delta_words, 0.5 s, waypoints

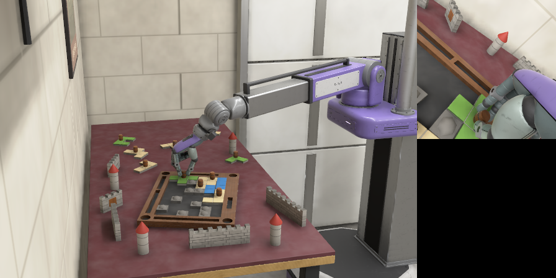R -86 629 1543, 0 100 -3, -100 0 1, 8, tips 15 35 122, 23 60 122, 5 57 122, -8 28 65, -16 31 57. Base. Camera 672, 0 32 95, 100 1 0

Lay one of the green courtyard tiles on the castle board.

R right 1 down 3 near 1 tipaway 1 open 1t500499500i500501500m500501500r499500500l499500500 B500500500
